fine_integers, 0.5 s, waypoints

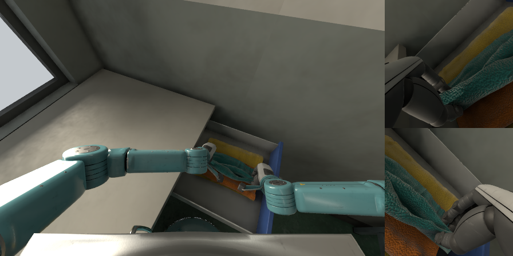R 331 -252 696, -2 1 -100, 91 -42 -3, 6, tips 16 33 124, 22 55 125, 5 53 126. L 415 -65 696, -3 1 -100, -91 42 3, 1, tips 15 -33 124, 20 -49 125, 3 -48 124. Base. Head 0 55. Camera 158 0 1306, 57 0 -82, 0 -100 0
33089,-25163,69551,-26240,-16822,204,569,1626,3324,12400,2221,5456,12485,493,5330,12618,41530,-6533,69603,16895,-26281,-342,126,1528,-3264,12430,1974,-4945,12517,341,-4835,12450,0,0,0,14,9586

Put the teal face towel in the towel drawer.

31035,-24212,67869,-25977,-16649,513,57,1694,5213,11757,2053,4285,11982,414,4498,12170,39425,-5565,67939,16781,-26086,-905,0,1689,-5397,11670,1914,-3596,11915,425,-4321,12173,-11,-13,3,32,9568
